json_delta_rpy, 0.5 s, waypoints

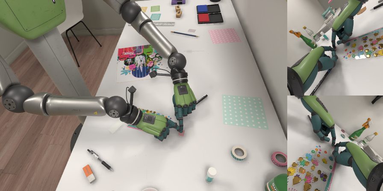R 656 -36 0, 24 10 -97, 90 36 26, 0, tips 33 78 94, 29 109 122, 5 40 64, -10 38 59, -22 37 55. L 673 68 -5, 16 -20 -97, -64 72 -26, 0, tips 33 -78 94, 29 -110 122, 6 -40 64, -10 -38 59, -22 -38 55. Camera 858 -326 621, -46 49 -74, 81 57 -12

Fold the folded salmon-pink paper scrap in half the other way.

{"right": {"position": {"x": 0.0, "y": -2.1, "z": 12.7}, "rotation": {"roll": 0.0, "pitch": 0.1, "yaw": 0.0}, "thumb": {"thumb_x": -0.1, "thumb_y": -0.5, "thumb_z": 0.5}, "index": {"index_x": 0.8, "index_y": 0.4, "index_z": -0.6}, "middle": {"middle_x": 0.0, "middle_y": 0.0, "middle_z": -0.1}, "ring": {"ring_x": 0.2, "ring_y": -0.7, "ring_z": 0.7}, "little": {"little_x": 0.2, "little_y": 0.0, "little_z": -0.1}}, "left": {"position": {"x": 0.9, "y": -2.3, "z": -6.8}, "rotation": {"roll": 0.0, "pitch": -0.1, "yaw": 0.0}, "thumb": {"thumb_x": 0.0, "thumb_y": -0.1, "thumb_z": 0.7}, "index": {"index_x": -0.9, "index_y": -0.4, "index_z": -0.1}, "middle": {"middle_x": -0.1, "middle_y": 0.8, "middle_z": 0.4}, "ring": {"ring_x": 0.0, "ring_y": 0.8, "ring_z": 0.4}, "little": {"little_x": 0.1, "little_y": 0.0, "little_z": -0.1}}}
